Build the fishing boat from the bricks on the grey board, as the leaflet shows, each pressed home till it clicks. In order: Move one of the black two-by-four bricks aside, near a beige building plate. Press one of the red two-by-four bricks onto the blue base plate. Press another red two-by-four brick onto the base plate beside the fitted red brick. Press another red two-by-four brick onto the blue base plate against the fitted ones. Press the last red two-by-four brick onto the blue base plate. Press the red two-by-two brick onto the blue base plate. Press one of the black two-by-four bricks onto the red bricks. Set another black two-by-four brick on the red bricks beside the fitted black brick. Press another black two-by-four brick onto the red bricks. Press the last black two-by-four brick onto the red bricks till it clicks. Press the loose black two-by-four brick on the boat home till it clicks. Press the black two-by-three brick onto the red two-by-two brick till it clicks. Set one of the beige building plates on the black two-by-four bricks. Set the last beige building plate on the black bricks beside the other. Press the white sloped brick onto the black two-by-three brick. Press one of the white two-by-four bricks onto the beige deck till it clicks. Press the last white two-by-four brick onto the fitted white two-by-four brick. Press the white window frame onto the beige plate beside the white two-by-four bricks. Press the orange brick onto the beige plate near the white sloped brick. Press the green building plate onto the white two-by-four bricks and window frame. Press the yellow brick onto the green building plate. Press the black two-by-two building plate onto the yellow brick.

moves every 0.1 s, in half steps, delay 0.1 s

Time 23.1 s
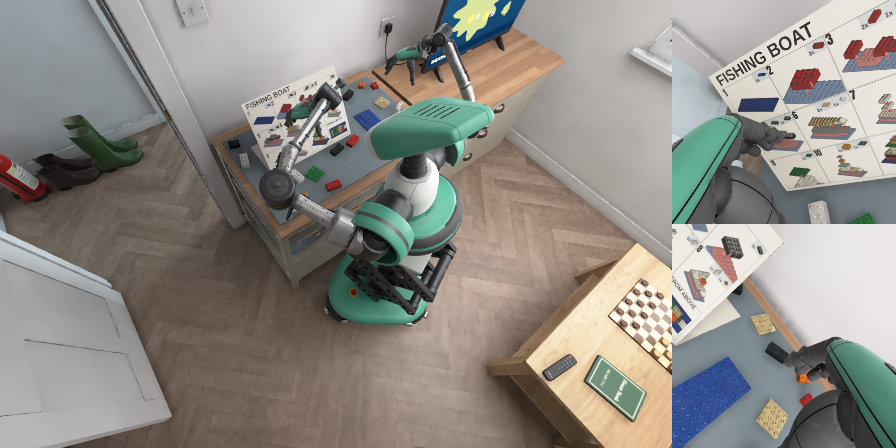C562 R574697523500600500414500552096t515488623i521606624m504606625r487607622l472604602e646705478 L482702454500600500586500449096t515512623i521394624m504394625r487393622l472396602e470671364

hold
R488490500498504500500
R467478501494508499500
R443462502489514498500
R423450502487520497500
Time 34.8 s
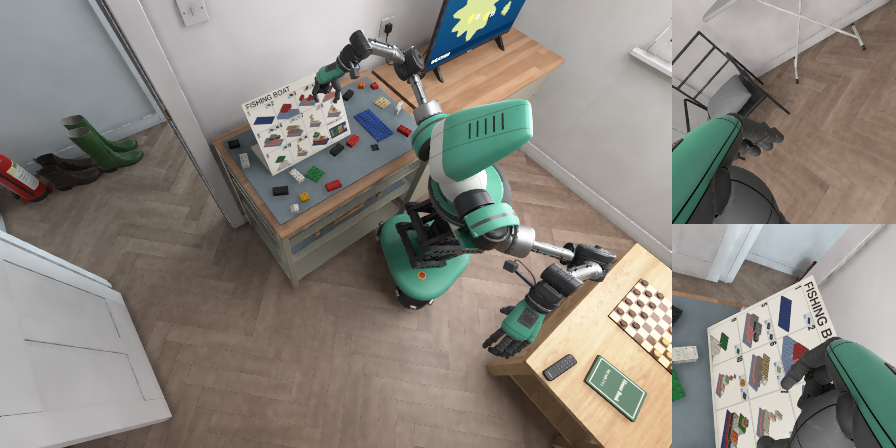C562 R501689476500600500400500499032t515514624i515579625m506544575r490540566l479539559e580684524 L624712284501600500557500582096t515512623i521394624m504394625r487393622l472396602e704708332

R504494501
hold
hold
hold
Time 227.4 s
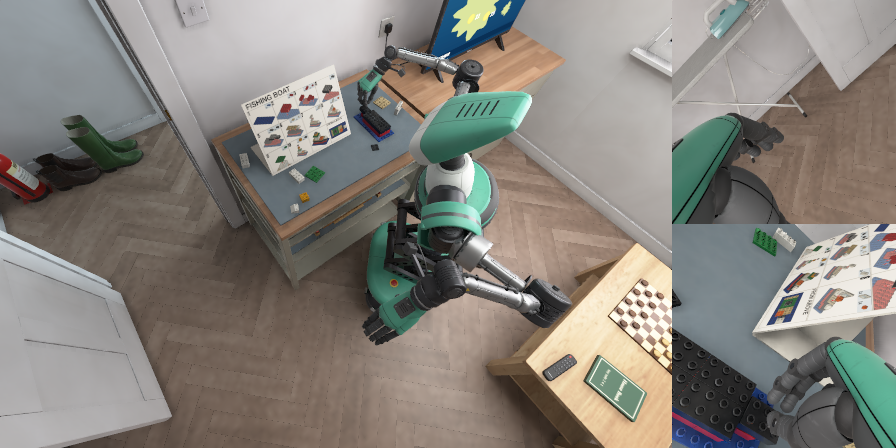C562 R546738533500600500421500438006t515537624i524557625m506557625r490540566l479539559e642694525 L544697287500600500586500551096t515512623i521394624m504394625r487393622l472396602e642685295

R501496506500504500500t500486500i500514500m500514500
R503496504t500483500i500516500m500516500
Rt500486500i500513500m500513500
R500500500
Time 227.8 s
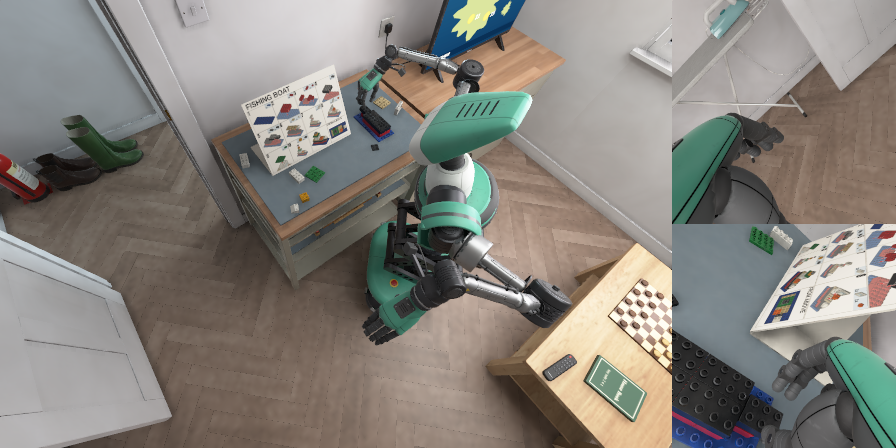C562 R546738533500600500420500440041t515519624i524575625m506575625r490540566l479539559e643693525 L544697287500600500586500551096t515512623i521394624m504394625r487393622l472396602e642685295

hold
hold
hold
R500512500
R500524500498500500500
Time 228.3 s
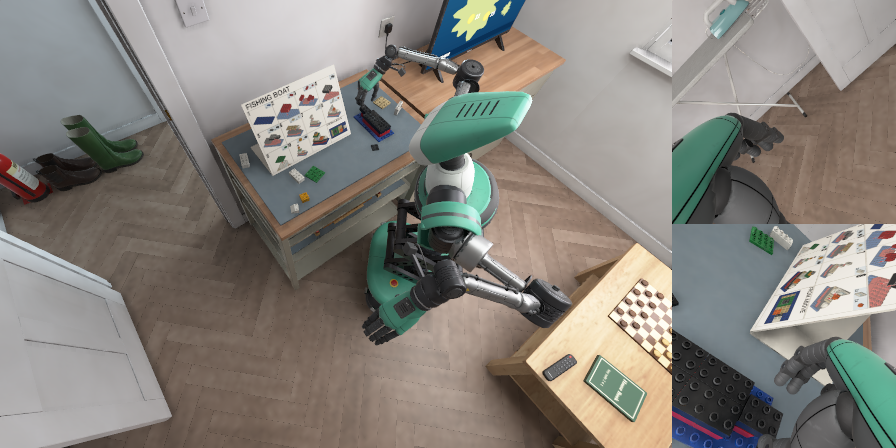C562 R546738534500600500420500440048t515515624i524578625m506578625r490540566l479539559e643694525 L544697287500600500586500551096t515512623i521394624m504394625r487393622l472396602e642685295

R502530500
R500532502
R500534500
R500532500
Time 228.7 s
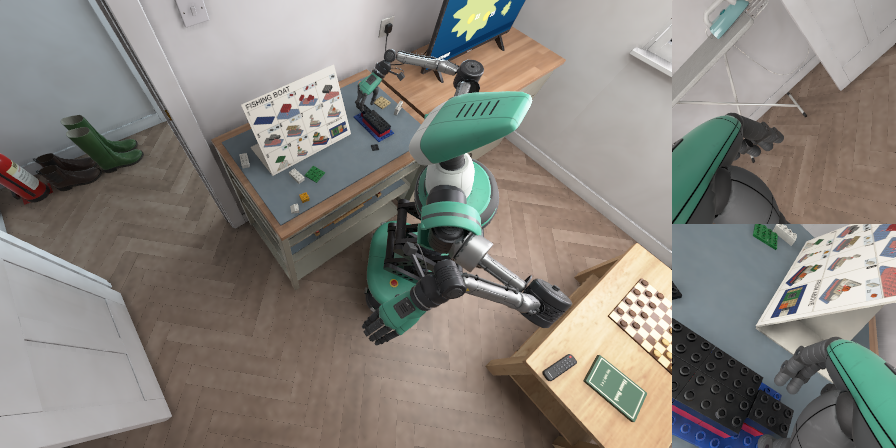C562 R546745534500600499420499440048t515515624i524578625m506578625r490540566l479539559e643694525 L544697287500600500586500551096t515512623i521394624m504394625r487393622l472396602e642685295

R500522500
R500512500
R500506500
hold
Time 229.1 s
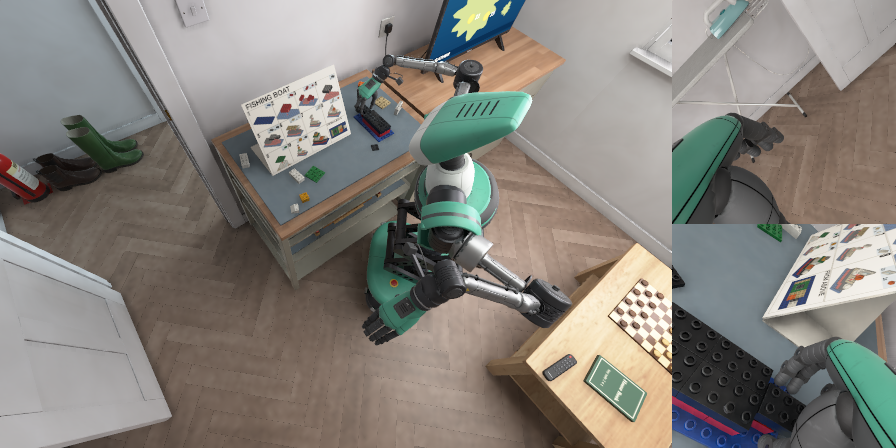C562 R546749534500600499420499440048t515515624i524578625m506578625r490540566l479539559e643694525 L544697287500600500586500551096t515512623i521394624m504394625r487393622l472396602e642685295

hold
Rt500504500i500497500m500498500
Rt500509500i500492500m500492500
Rt500513500i500488500m500489500
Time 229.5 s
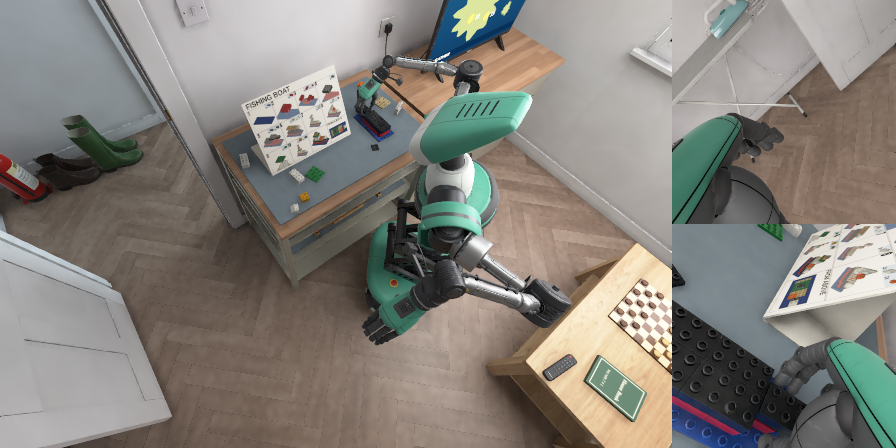C562 R546749534500600499420499440041t515519624i524575625m506575625r490540566l479539559e643694525 L544697287500600500586500551096t515512623i521394624m504394625r487393622l472396602e642685295

Rt500511500i500488500m500489500
Rt500510500m500489500
Rt500502499i499499499m500500499
Rt501508497i499498498m500499498r500500497l500500498
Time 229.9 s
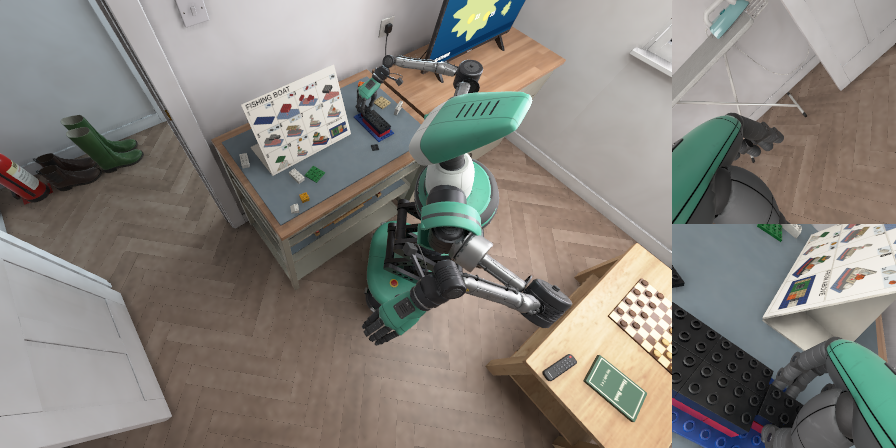C562 R546749534500600499420499440029t515525625i524568626m506569626r490540566l479539559e643694525 L544697287500600500586500551096t515512623i521394624m504394625r487393622l472396602e642685295

Rt501512496i499496498m500497497
R502498500t501511497r500500497l501500497
R500490500t501511498i499492499m499494499r500500497
R500480500r500500497l501501498
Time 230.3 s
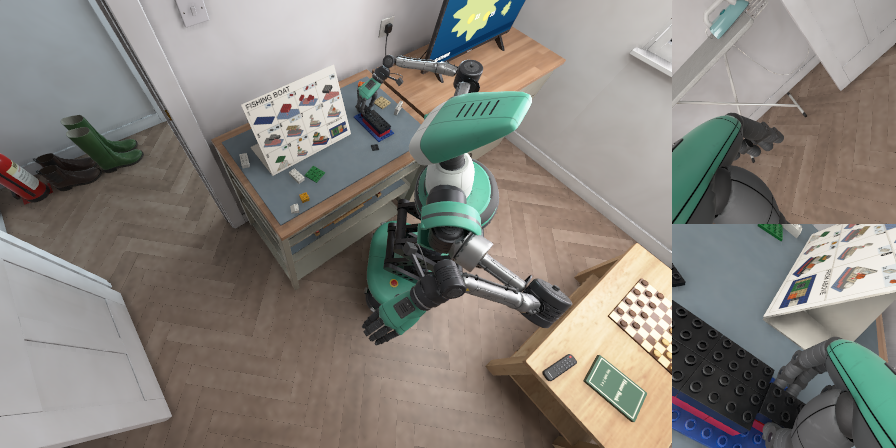C562 R546748534500600499420499440028t515526624i524569625m506569625r490540562l479539556e643694525 L544697287500600500586500551096t515512623i521394624m504394625r487393622l472396602e642685295

R500462500r500500497l500500498
R500450500t501512497i499494498r500500497l500500498
R500464500
R500486498m500495498r500501498l500501498
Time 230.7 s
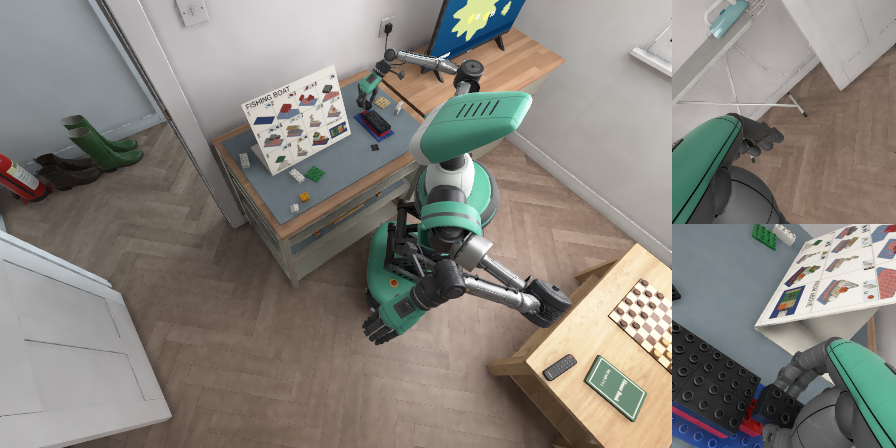C562 R546740534500600500420500440027t515526624i523568625m506568625r491540559l479539554e643693525 L544697287500600500586500551096t515512623i521394624m504394625r487393622l472396602e642685295

hold
R500500500
R500502502498500500500t501516495i500492498m500493497r499501499l500501499
R505512505495500505500t503528490i499486496m500487495r499502499
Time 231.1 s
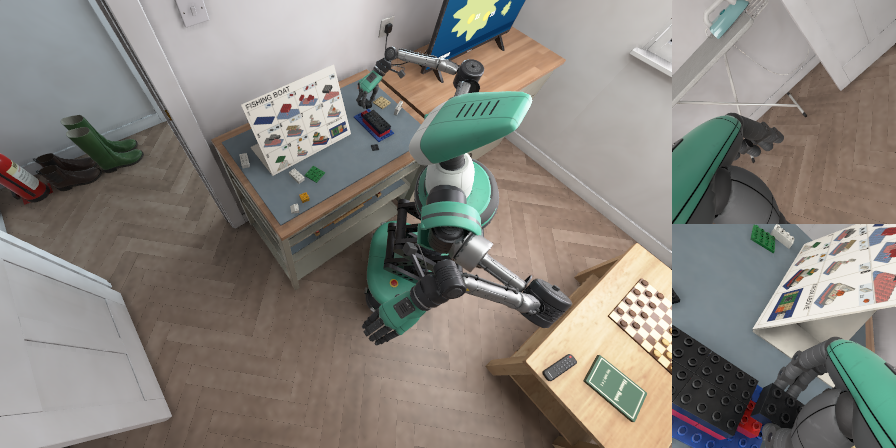C562 R546740534500600499420499440027t515526624i523568625m506568625r490541558l479541552e643693525 L544697287500600500586500551096t515512623i521394624m504394625r487393622l472396602e642685295

R508524507490498510500t504536485i498481494m500483493
R508530507489498508500t504536485m499482493
R505530503493498506500t504536484i497480493r500501499
R504520497m499482492l500500499
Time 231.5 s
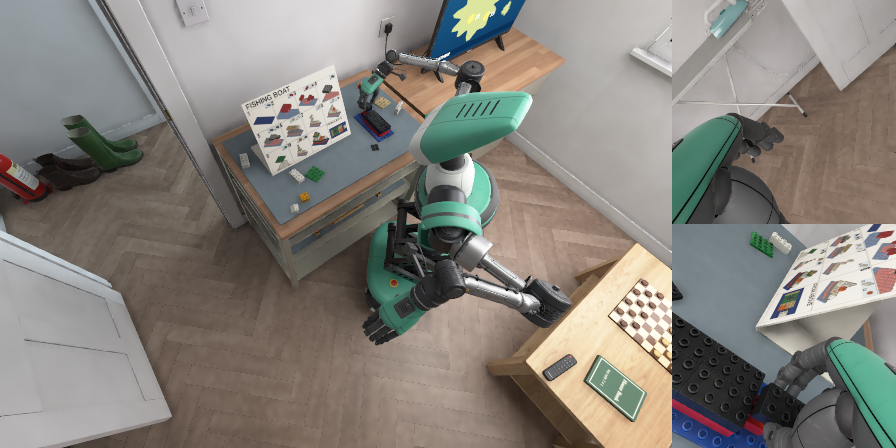C562 R547746535494600492421491439026t515527624i523568625m506568625r490542557l478541552e644694525 L544697287500600500586500551096t515512623i521394624m504394625r487393622l472396602e642685295

R503510495
R503506495
R502506498
R500506500
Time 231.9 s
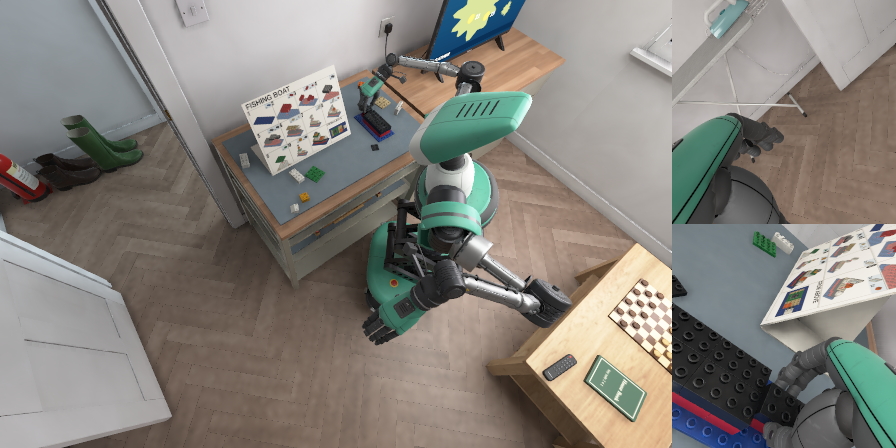C562 R548748534494599492421490439025t515528624i523568625m507568625r490543556l478541551e645694524 L544697287500600500586500551096t515512623i521394624m504394625r487393622l472396602e642685295

R500508500
R498504498
R497500496
R495500497
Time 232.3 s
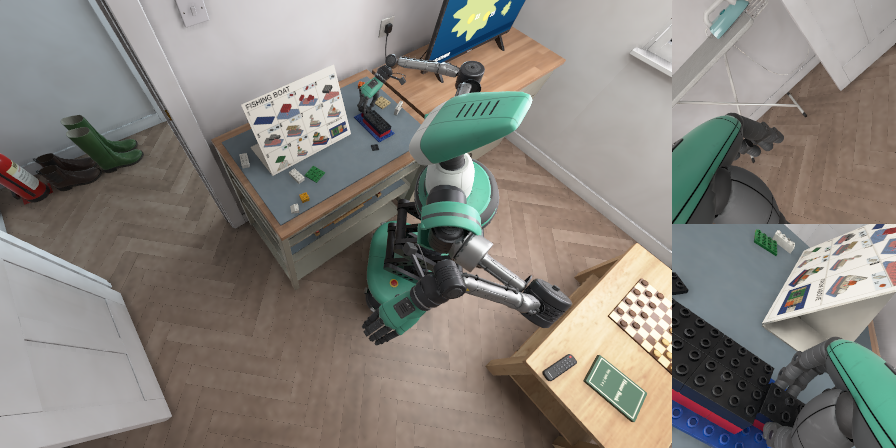C562 R547749534494599492421490439025t515528624i523568625m507568625r490543556l478541551e644694525 L544697287500600500586500551096t515512623i521394624m504394625r487393622l472396602e642685295

R495500497
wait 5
R500498500
hold
hold
hold
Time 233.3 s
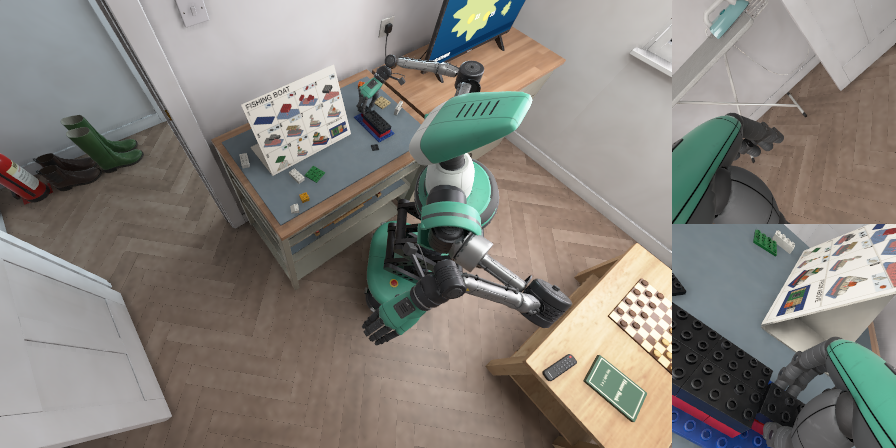C562 R547749533494599492421490439025t515528624i523568625m507568625r490543556l478541551e644694525 L544697287500600500586500551096t515512623i521394624m504394625r487393622l472396602e642685295

R502498500
R504498501502500498500
R504502501
R502506500
R500504498
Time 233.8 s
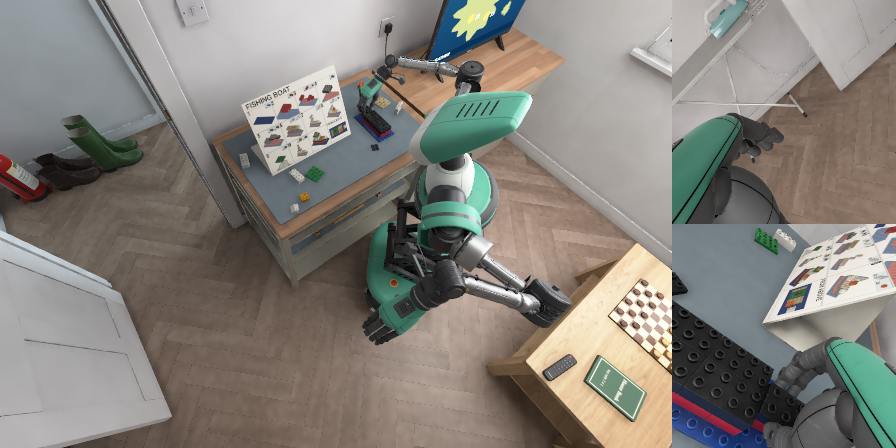C562 R547749533495600493421491439025t515528624i523568625m507568625r490543556l478541551e644694525 L544697287500600500586500551096t515512623i521394624m504394625r487393622l472396602e642685295

R497504496
R495504497
R495502497
R497502496
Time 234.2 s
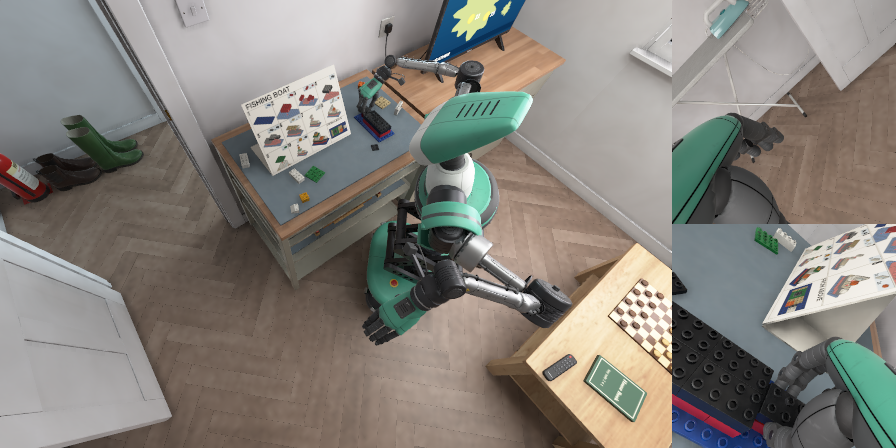C562 R547749533495600493421492439025t515527624i523568625m507568625r490543556l478541551e644694525 L544697287500600500586500551096t515512623i521394624m504394625r487393622l472396602e642685295

hold
hold
R499502496504500497500
R497502496509500492500
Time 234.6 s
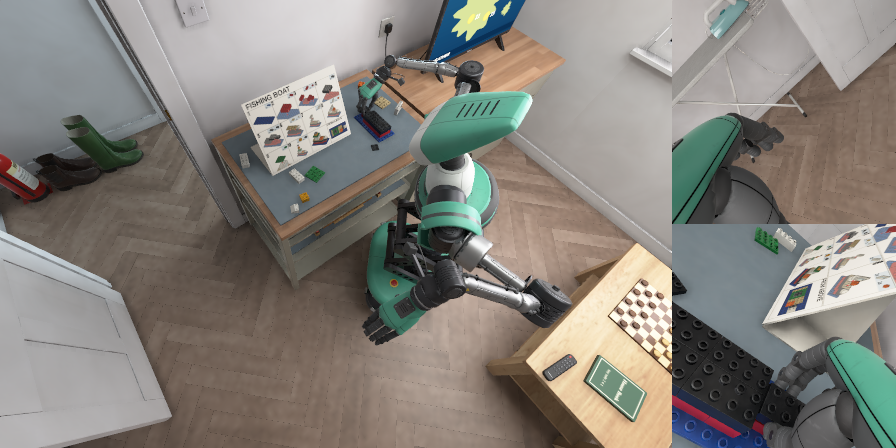C562 R547749533496600494421493439025t515527624i523568625m507568625r490543556l478541551e644694525 L544697287500600500586500551096t515512623i521394624m504394625r487393622l472396602e642685295

R497504496510498490500
R497506496511498492500
R499514496507500494500
R502520498
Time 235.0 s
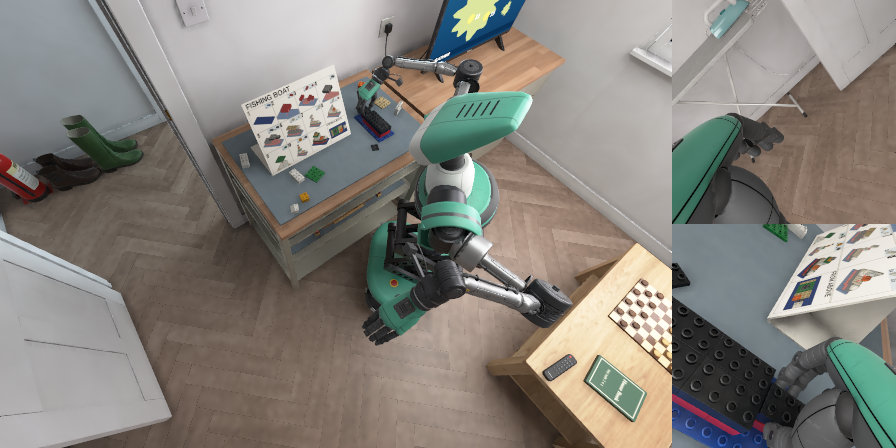C562 R546750533501600501421502439025t515527624i523567625m507568624r490543556l478541551e642693526 L544697287500600500586500551096t515512623i521394624m504394625r487393622l472396602e642685295

R502526500i499481494
R502528500
R502530500
R502528500499498496500
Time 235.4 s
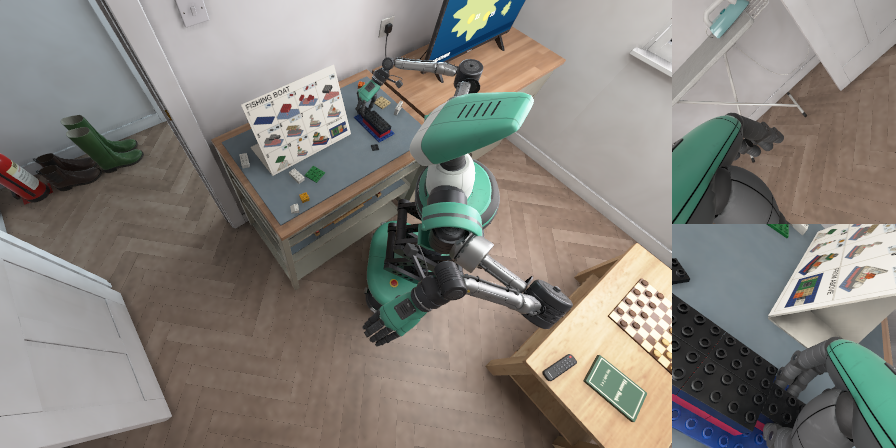C562 R546751533500600501421501439025t515526624i524566625m507567623r490543556l478541551e642693526 L544697287500600500586500551096t515512623i521394624m504394625r487393622l472396602e642685295

hold
hold
R502514500500500498500
R502506500500500500500
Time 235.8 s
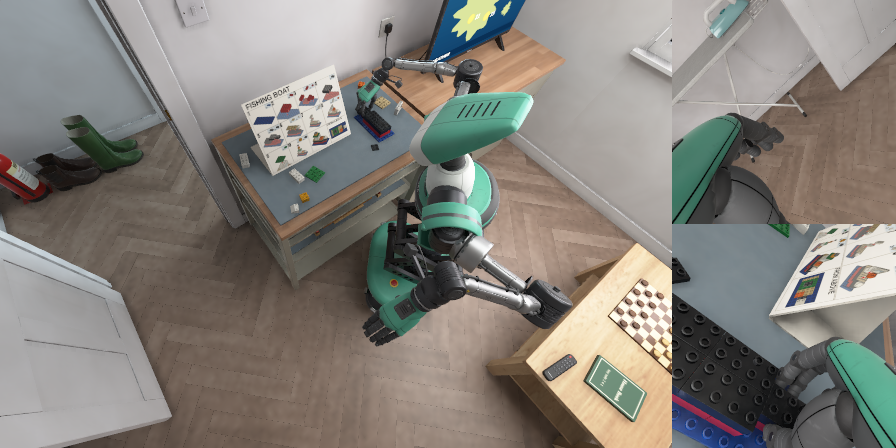C562 R546751532501600502421502439025t515526624i525566625m507566623r490543556l478541551e642693526 L544697287500600500586500551096t515512623i521394624m504394625r487393622l472396602e642685295

R502502498
R500498498t503529490i497486496m499488496
Rt501510498i499495499m500496499
Rt500499500i500501500m500500499
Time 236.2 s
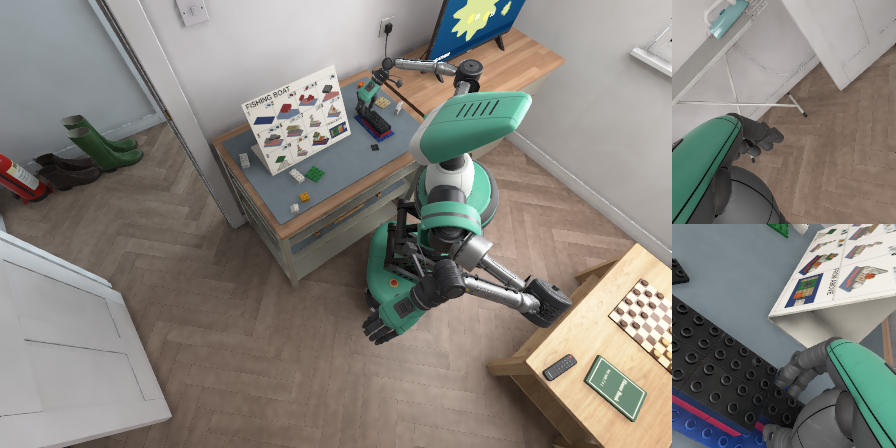C562 R546751532501600501421501439026t515525624i524567625m506567624r490543556l478541551e642693525 L544697287500600500586500551096t515512623i521394624m504394625r487393622l472396602e642686295

Rt500499500m500501500
Rt500499500i501502500m500502500
Rt500499500i500502500m500502500
Rt500498499i500503500m500503500
Rt500498499i500502500m500502500
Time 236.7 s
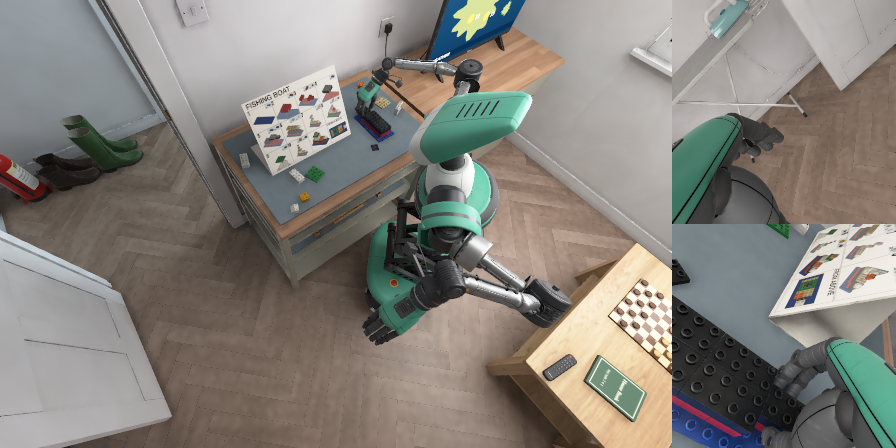C562 R546751532501600501421502439034t514522624i524570625m507570624r490543556l478541551e642693525 L544697287500600500586500551096t515512623i521394624m504394625r487393622l472396602e642685295

R500498500t500497500m500501500r500499502l500499501
R500488500t501499501i500501500m500500501l500499503
R500474500i499501500m500501501r500498506
R500458500m500501501r500499504l501499505
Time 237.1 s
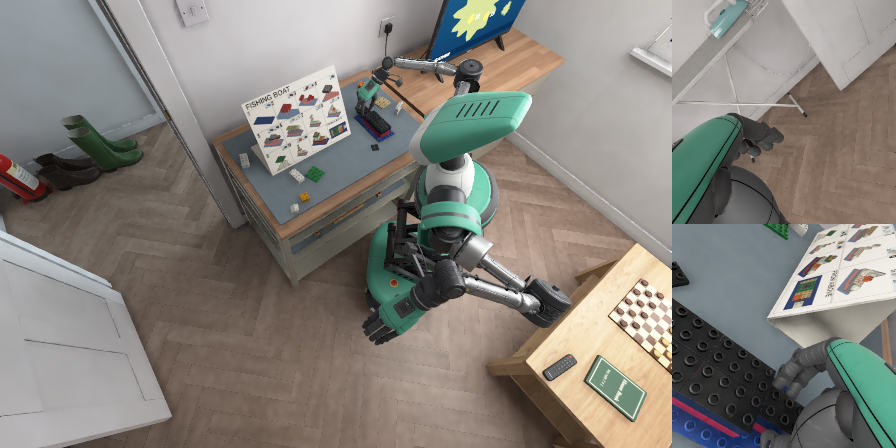C562 R546748532501600502421502439036t515520624i524571625m507571624r490541559l478540553e643693525 L544697287500600500586500551096t515512623i521394624m504394625r487393622l472396602e642685295

R504448497t500501500
R516464490r500500502l500500503
R529486482r500500502l500500502
R521498485r500500502
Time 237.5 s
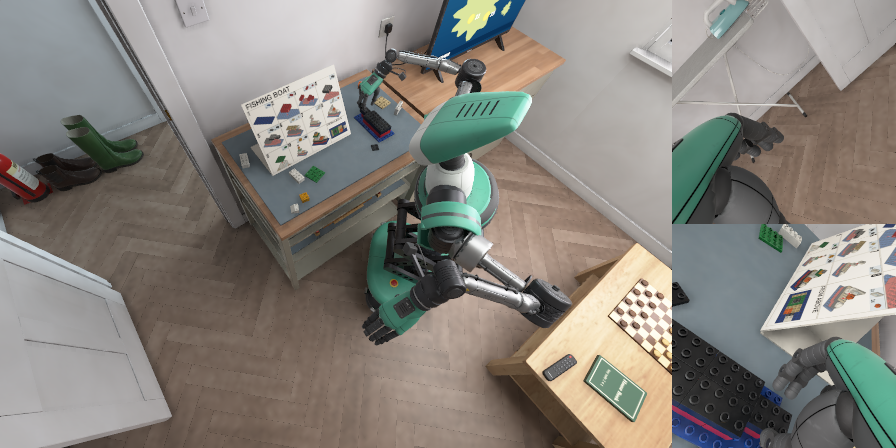C562 R550741530501600502421502439036t515521624i524572625m507572625r490541563l478540558e646692523 L544697287500600500586500551096t515512623i521394624m504394625r487393622l472396602e642685295

Rr500500502l501500501
R500500500r500500502l501500501
hold
Ri500501500
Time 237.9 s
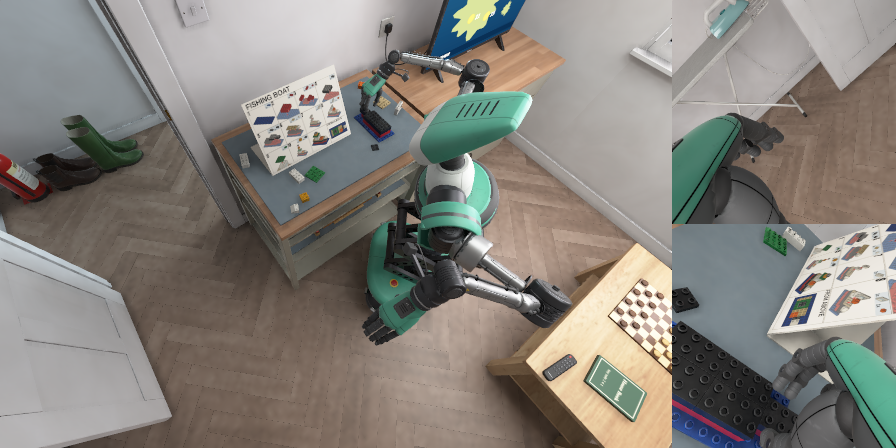C562 R550741530501600502421502439036t515521624i524572625m507572625r490541565l479539559e647691523 L544697287500600500586500551096t515512623i521394624m504394625r487393622l472396602e642685295

Rt500497501i499506502m499497498
Rt500487502i497516503m498484487
Rt500476500i494526500m499474470
Rt500473498i493525497m501477461r500499501
Rt500480497i494516496m501489468
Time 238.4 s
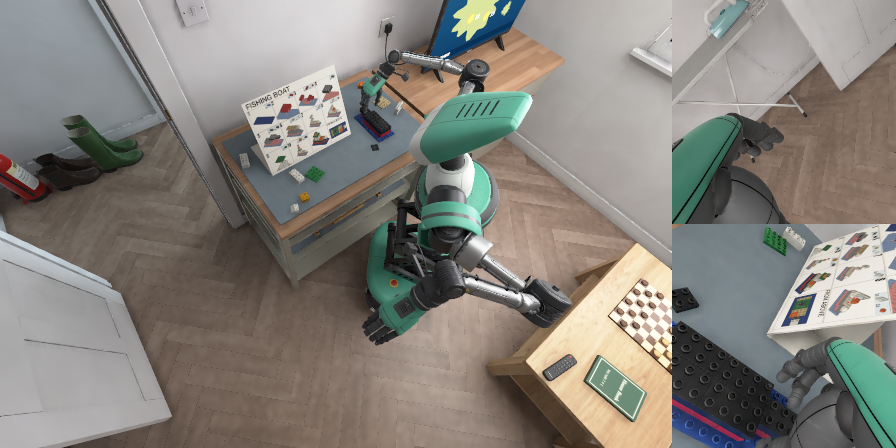C562 R550741530501600502421502439059t515498625i518598626m505546594r490541566l479539559e647691523 L544697287500600500586500551096t515512623i521394624m504394625r487393622l472396602e642685295

Ri497507498m501497483
Rm500499494
Rm500500496
R496500503t500506501i500498501
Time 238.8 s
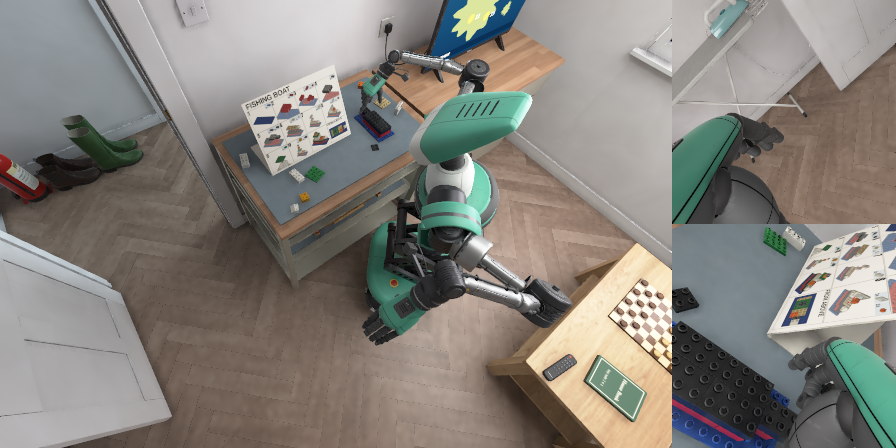C562 R550741530501600502421502439070t515488623i515604624m506543577r490540566l479539559e647691523 L544697287500600500586500551096t515512623i521394624m504394625r487393622l472396602e642685295

R482500512500502500500t500512501i500493501
R462500524500504500500t500514500i500488501
R438500537500508500500t500512496i500487498
R420500547500510500500t500511489i500488491
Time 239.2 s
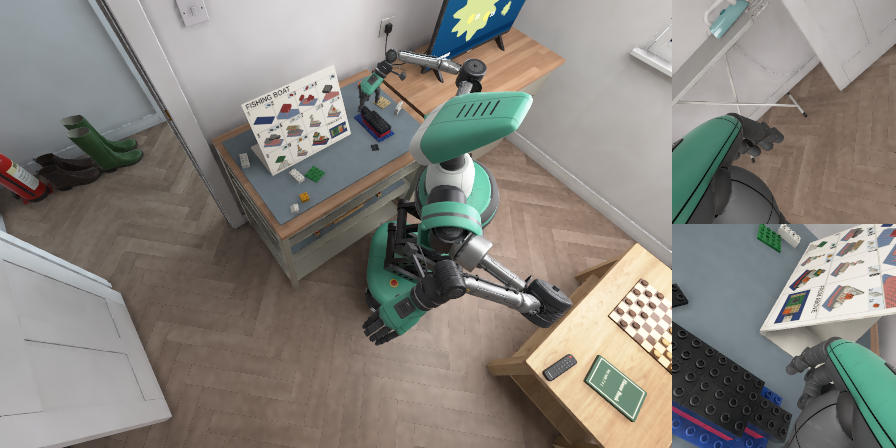C562 R545741533501600501420502440052t515502624i515594625m506543575r490540566l479539559e639693527 L544697287500600500586500551096t515512623i521394624m504394625r487393622l472396602e642685295

R407500554498510502500t500505493i500491489
R402502559500512502500t500502495i500496493
R400502562500512502500t500503496i500499497
R400502560500512502500t500507497i500496501m500500498r500500499
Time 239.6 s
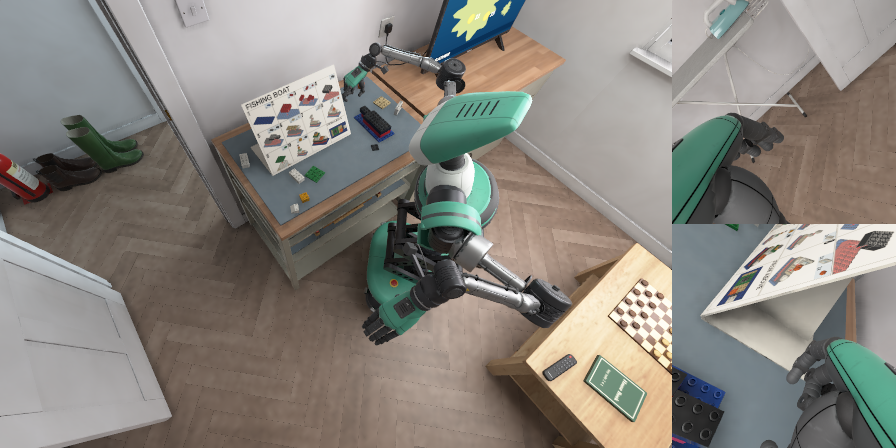C562 R525741545501600500415501447038t515510615i515582615m506543575r490540566l479539559e618700532 L544697287500600500586500551096t515512623i521394624m504394625r487393622l472396602e642685295

R404504557502512502500t500502496i500499497m500500499r500501500
R415508552502510500500t500503500i500497499r500500499
R442520537502508500500t500507500i501493498m500500497r500500497l500500498e424508487
R467528519502506502500t500499500i500501500m500500501r499500500l500500501
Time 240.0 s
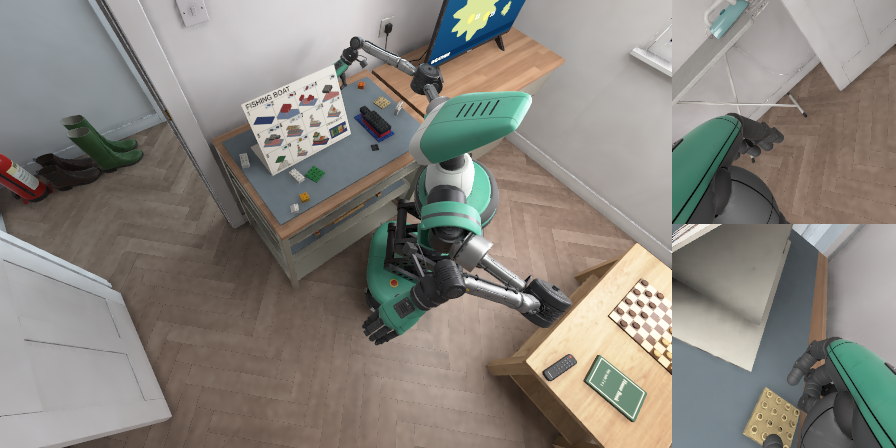C562 R505743556501600499411500454032t515515612i515579613m506543574r490540566l479539559e596704530 L544697287500600500586500551096t515512623i521394624m504394625r487393622l472396602e642686295

R488518511t500502499i500498499m500500499r500500499l500500499
R496508503t501505498i501495498m500500497r500500497l500500498
Rt500498500i500502500m500500501r500500501l500500501
Rt500495499i499505499r500500502l500500502
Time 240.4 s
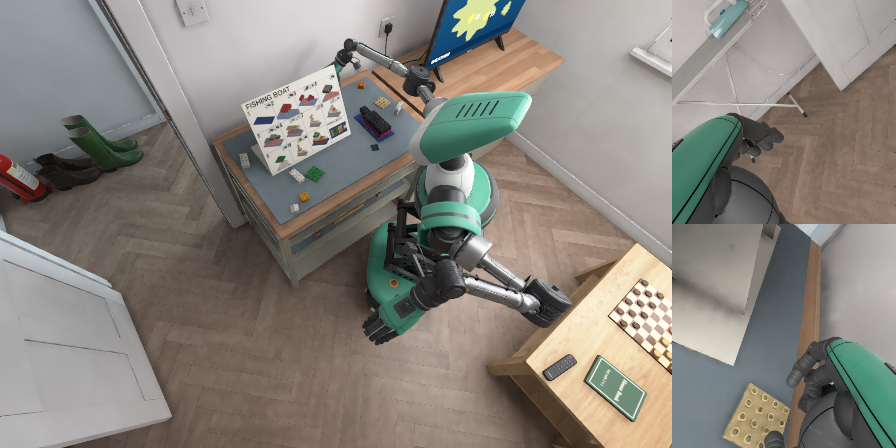C562 R502746558500600500410500456025t516519611i516574612m506543571r490540563l479539557e594705530 L544697287500600500586500551096t515512623i521394624m504394625r487393622l472396602e642686295

R500500502r500500502l500500502
R503510504r500500501
R503522504498502502500
R501532506t500499500
